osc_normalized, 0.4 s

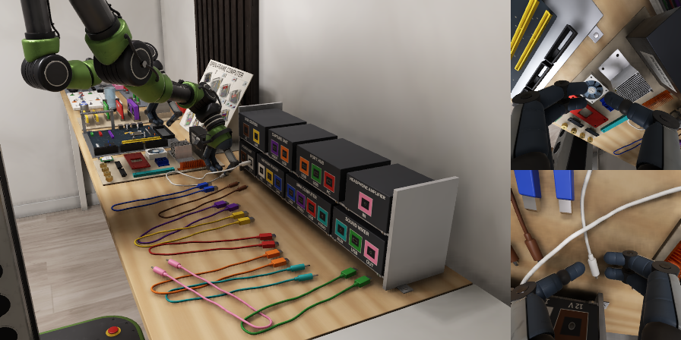R 513 39 791, 5 1 -100, -35 94 0, 24, tips 0 -23 130, 12 19 131, -12 19 130. L 417 321 882, -4 -3 -100, 63 -77 0, 21, tips 0 20 130, 12 -18 131, -12 -18 131. Base. Camera 48 -1191 1305, 40 85 -36, 91 -43 0

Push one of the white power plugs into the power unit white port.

[0.000, 0.001, -0.060, 0.000, 0.000, 0.000, 0.66, 0.000, 0.020, -0.005, 0.000, 0.000, 0.000, 0.000, 0.000, 0.000, 0.000, 0.000, 0.000, 0.000, 0.000, 0.000, 0.66, 0.000, 0.000, 0.000, 0.000, 0.000, 0.000, 0.000, 0.000, 0.000, 0.000, 0.000, 0.000]
